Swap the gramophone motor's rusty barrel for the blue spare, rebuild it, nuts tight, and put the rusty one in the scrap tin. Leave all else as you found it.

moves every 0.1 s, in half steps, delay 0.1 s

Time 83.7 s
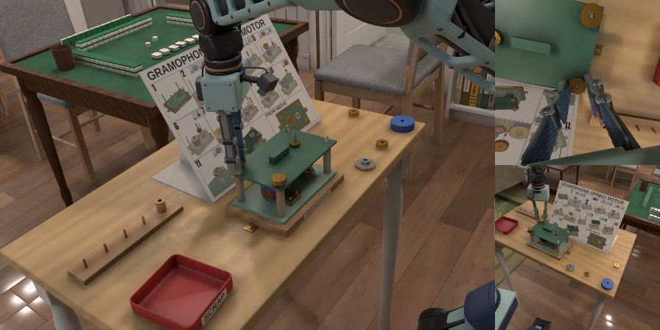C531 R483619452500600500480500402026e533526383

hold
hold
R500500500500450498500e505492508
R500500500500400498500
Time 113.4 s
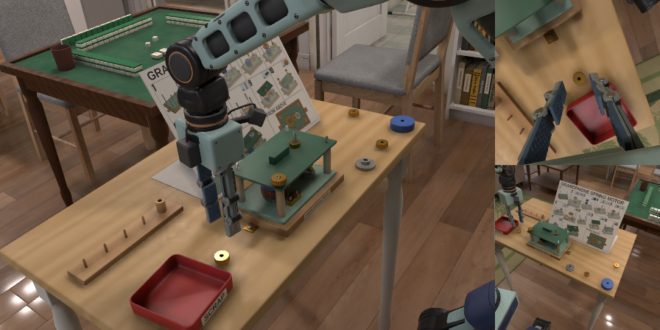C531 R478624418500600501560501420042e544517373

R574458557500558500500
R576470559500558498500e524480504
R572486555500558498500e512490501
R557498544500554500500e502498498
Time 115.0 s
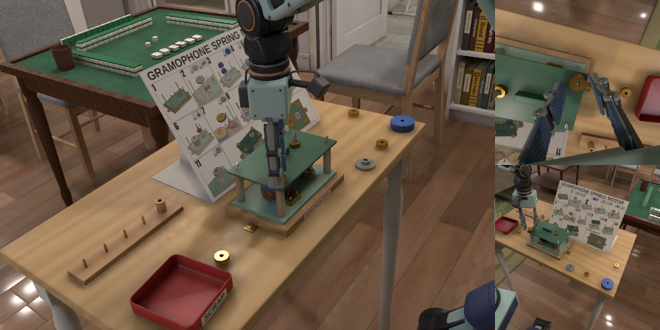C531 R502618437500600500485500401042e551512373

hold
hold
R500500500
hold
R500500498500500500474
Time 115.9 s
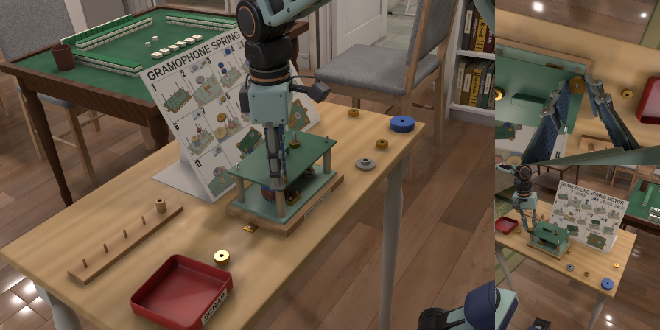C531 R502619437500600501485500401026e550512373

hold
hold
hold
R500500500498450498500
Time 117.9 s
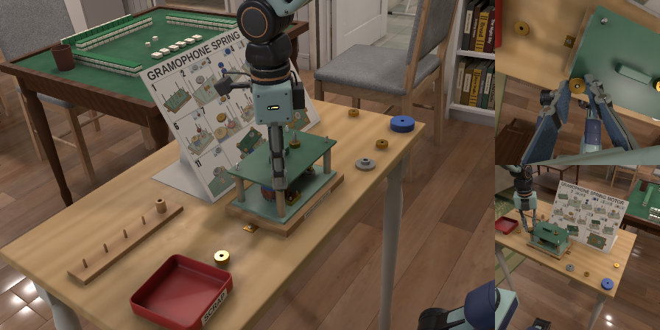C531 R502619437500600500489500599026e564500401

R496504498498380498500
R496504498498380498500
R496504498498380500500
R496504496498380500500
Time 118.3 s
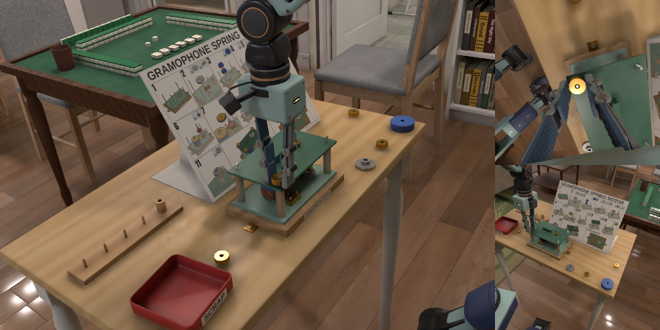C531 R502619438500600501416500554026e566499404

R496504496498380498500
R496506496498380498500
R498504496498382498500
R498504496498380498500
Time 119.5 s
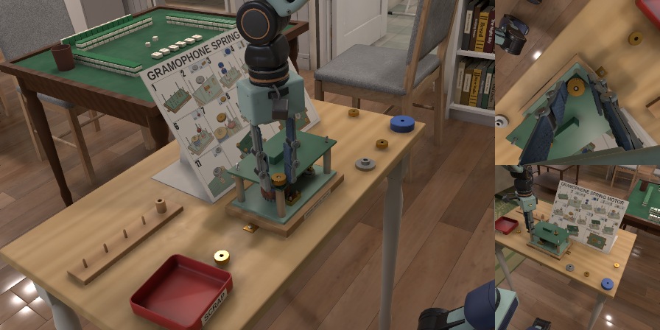C531 R502619437500600500405500470037e567499409

R502500500502622500500
R500500500500620500500
R500500500500620500500
R500500500500620500500e490504477
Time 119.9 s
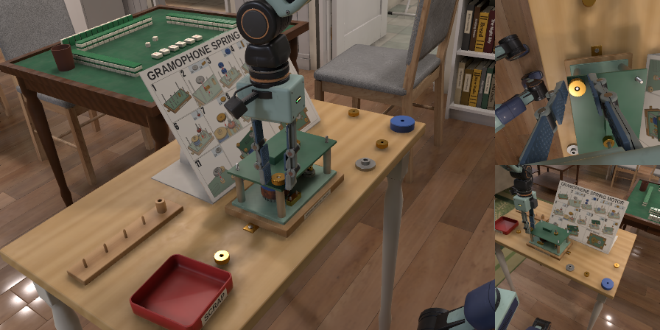C531 R502619437500600500418500557037e566499405

R500500500502620502500
R500500500502620502500
R500500502500618500500
R500500500500620500500
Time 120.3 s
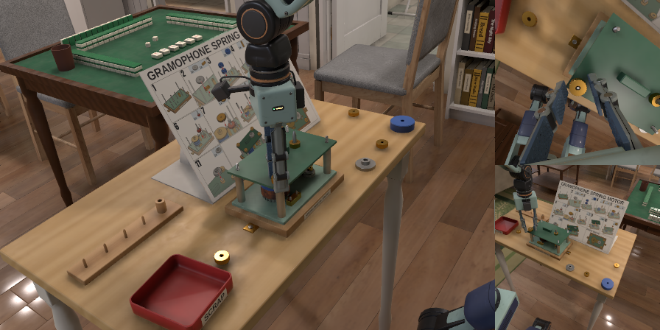C531 R502619437500600500493500600037e565500401

R500500500500620500500
R500500500502618502500e488504473
R500500500502620502500
R500498498500620502500
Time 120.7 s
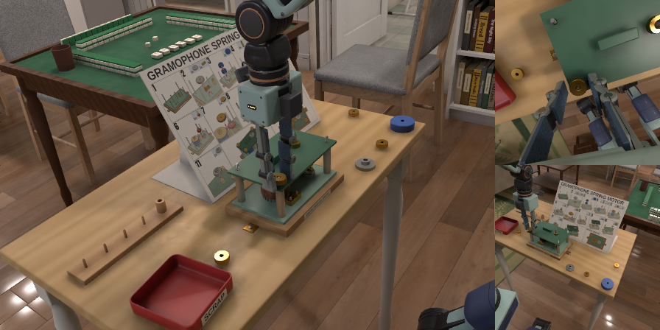C531 R502619437500600500574500567037e562501396

R500500502500620502500
R500500502500618500500e482512467
R500500500500618500500
R500500498502620502500
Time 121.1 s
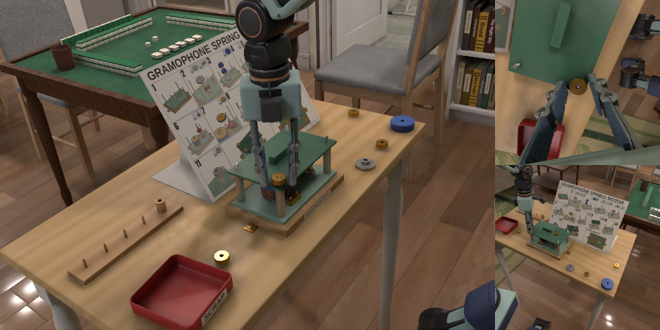C531 R502619437500600500599500484037e559503390

R500500500502620502500
R500498500500618502500
R500500500500610500481e475524460
R500500500500570500500
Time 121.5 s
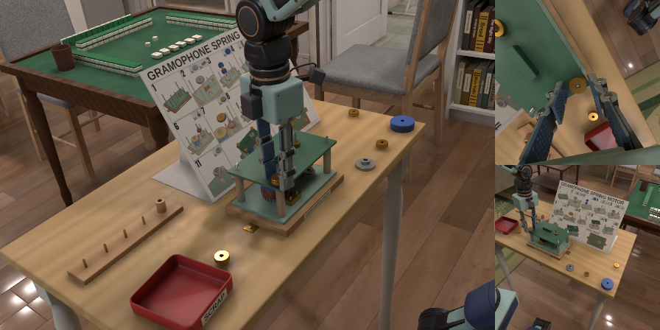C531 R502619437500600500549500413037e555506383

R498500500502518500500
R502500502500456500500
R502500502500406498500
R502502502500382498500
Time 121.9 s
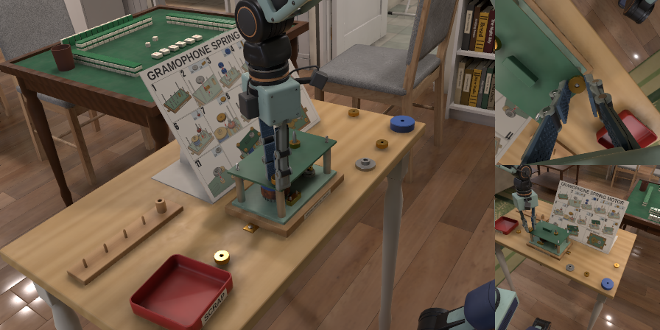C531 R501619437500600500552500414026e554507380

R500502502500378498500
R500502504498378498500e516486535
R500502504498378498500
R498502504500380498500
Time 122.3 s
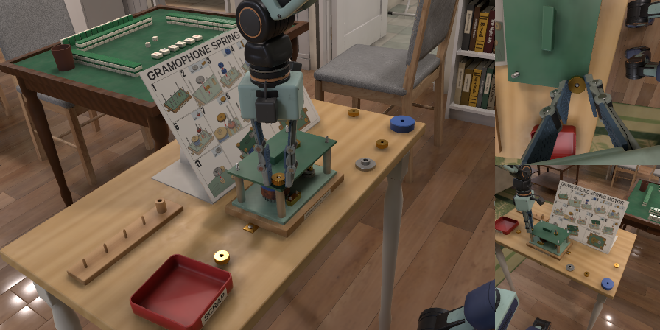C531 R502619437500600500599500488026e559503388

R498502504500380498500
R496502504500378498500
R496502502498380500500
R494502502498378500500e507496522
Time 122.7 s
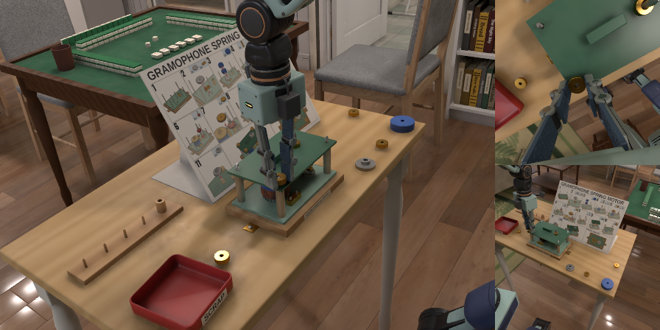C531 R502619437501600500572499570026e562501395

R494502502500378500500
R494502500500380500500
R494502500500378500500
R494502498498378500500
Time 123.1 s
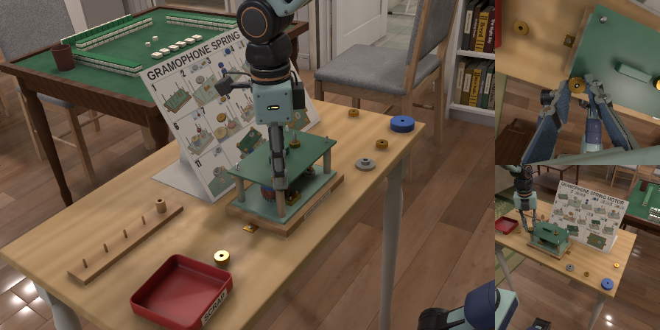C531 R503619437501600500490500600025e564500400

R494502498498380500500
R494502496498378500500
R494502496498378500500e505498512
R494502496498378500500
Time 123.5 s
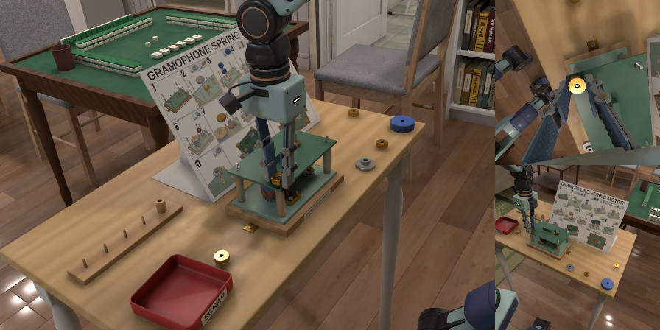C531 R502619438501600501416500555025e566499405

R496504494498378500500
R496504494498378500500
R498504494498380500500
R498504494498380498500
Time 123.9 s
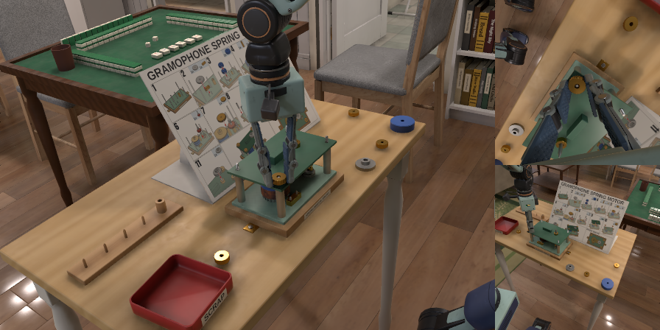C531 R502619438500600501405500467025e567499408

R498504494498388498511
R500504494498426498500
R500500498498470500500
hold
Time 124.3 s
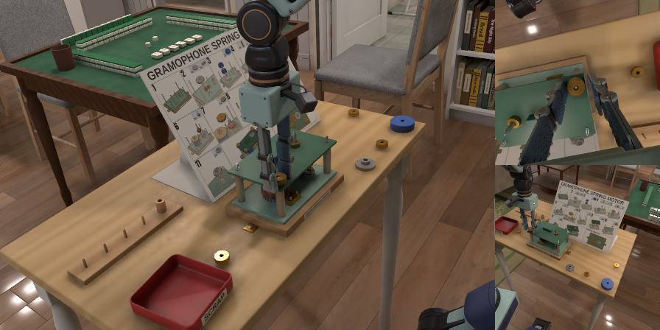C531 R502619437500600501445501416037e568499411

hold
hold
R500500500500552500500
R500500500500600500500e491502481
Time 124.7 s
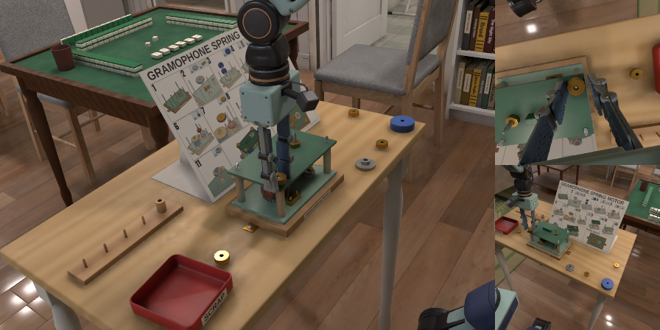C531 R502619437500600500442500418037e569499411

R498500500502618500500
R498500500502620500500
R500500502502622502500
R502500500500622502500
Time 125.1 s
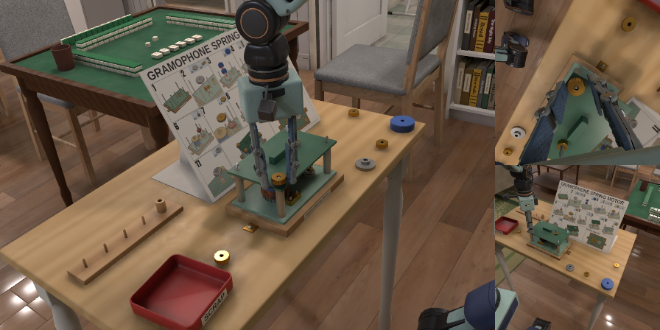C531 R501619437500600500400500493037e567499408

R500500498500620502500
R500500500500620500500
R500500500500620500500
R500500500502618500500
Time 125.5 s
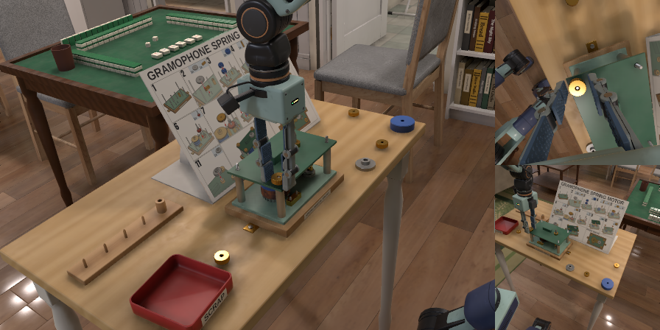C531 R502619437500600500433500574037e566499404

R500500500502618500500e488504475
R500500500500618502500
R500500500500620502500
R500500502500620500500
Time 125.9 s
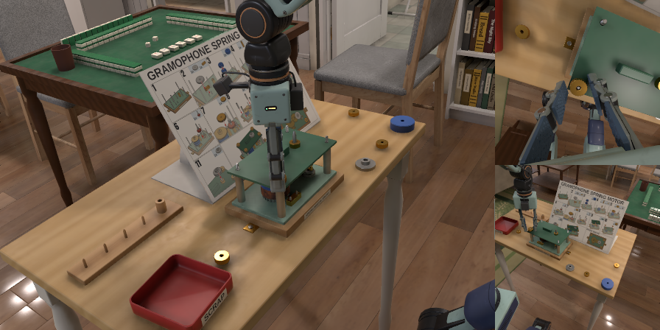C531 R502619437500600500516500599037e564500400

R500500500500618500500
R500500500502618502500
R500500500502620502500e486508469
R500500500500620500500
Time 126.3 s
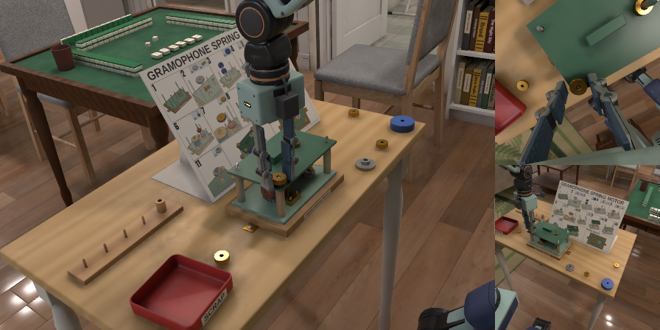C531 R502619437500600500587500549037e562501396

R500500500500618500500
R500500500502620502500
R500500500502620502500
R500500500500620502500e479518461
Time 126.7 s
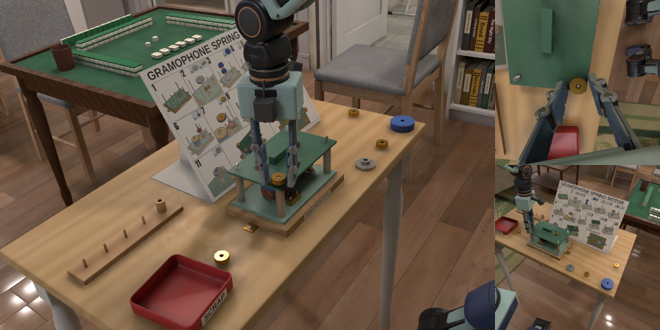C531 R502619437500600500593500462037e559503389

R500498500500620502500
R500498500502612500481
R500500500502570500500
R500502500500520500500
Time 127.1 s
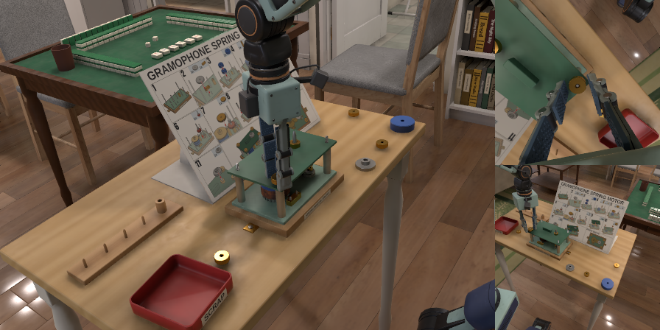C531 R502619437500600500535500406032e554507380

R500500500500456500500
R500502502500404498500
R500502502498382498500
R500502502498380498500e519482537
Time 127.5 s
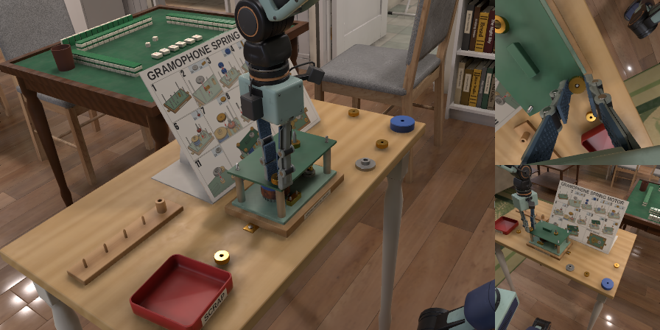C531 R502619437500600501570500429025e556506383

R500502502498380498500
R498502502498378498500
R498502502498380498500
R498502502498380500500
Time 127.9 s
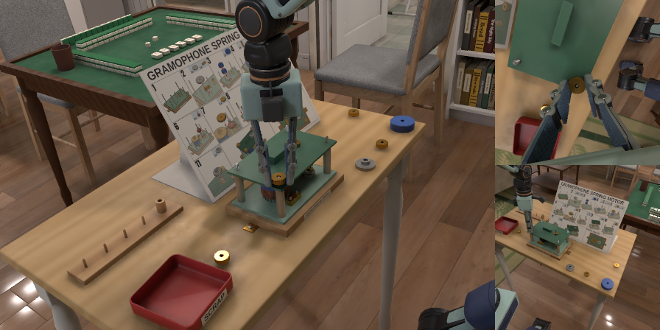C531 R502619437500600500600500510025e560502391

R496502502500378500500e512494523
R496502502500378500500
R496502502500380500500
R494504500500380498500
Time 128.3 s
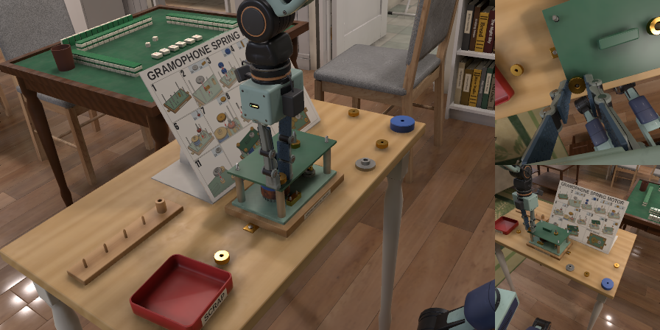C531 R502619437500600500554500584025e563500397

R494504500500378498500
R494504500498380500500
R494504498498380500500
R494504498498378500500e505498514
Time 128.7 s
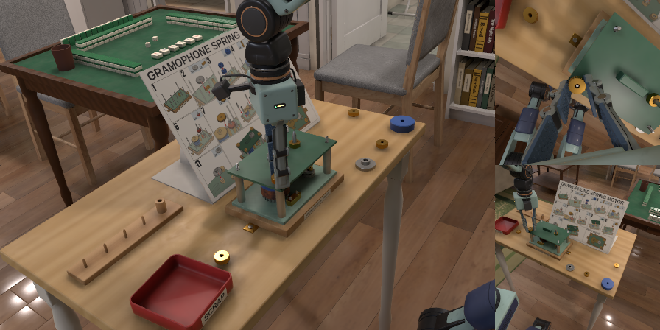C531 R502619437501600500468500595025e565499402

R494504496498378500500
R496504496498380500500
R496504496498380500500
R496504496498378500500
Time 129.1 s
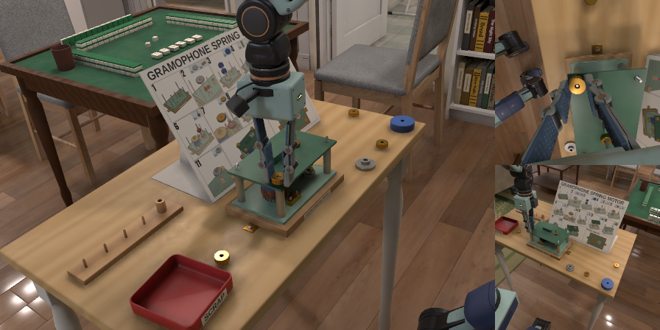C531 R502619438500600501406500534025e566499405

R496504496498378500500
R498504496498378498500
R498504496498380498500
R498504496498388498512e501502510
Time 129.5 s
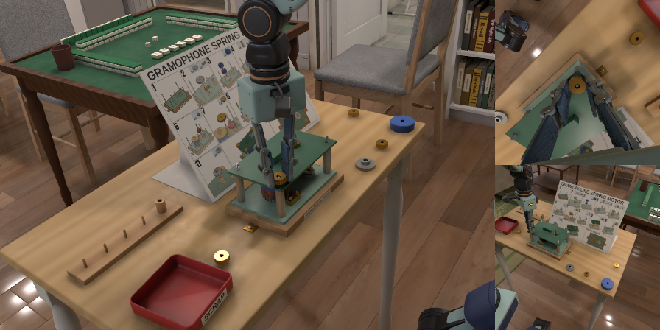C531 R502618438500600501415500447025e568499409

R498504496498428500500
R498502496498480500500
R502500500500546500500
R500500500500596500500
